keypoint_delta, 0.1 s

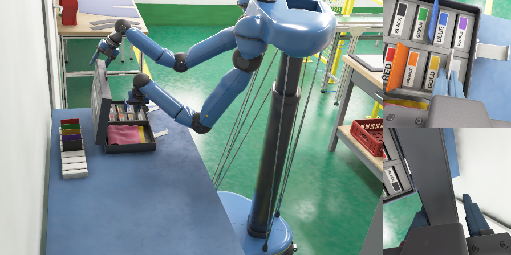R -380 851 2001, -51 85 -12, -83 -53 -19, 52. L -181 1020 1915, -12 87 49, 97 -1 25, 6. Base. Camera 1102, 4 50 87, 100 -8 0

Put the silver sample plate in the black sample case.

R500500500 L500508500495500498504500500 B500500500
